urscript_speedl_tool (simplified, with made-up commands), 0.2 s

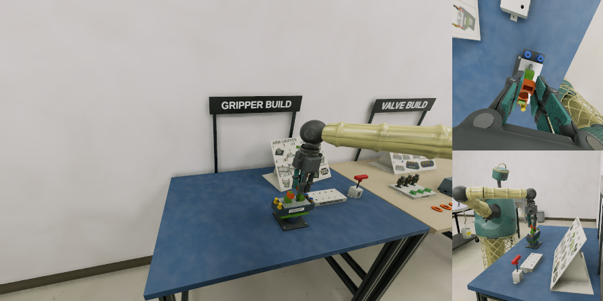R 309 379 516, 0 100 -1, 20 -1 -98, 23. Base. Camera 560, 0 39 92, 100 0 0

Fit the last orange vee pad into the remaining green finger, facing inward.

speedl(in_tool([-0.002, -0.002, 0.082, 0.00, 0.00, 0.00]), a=5)
rq_move(254)
set_base([0.000, 0.000, 0.00])
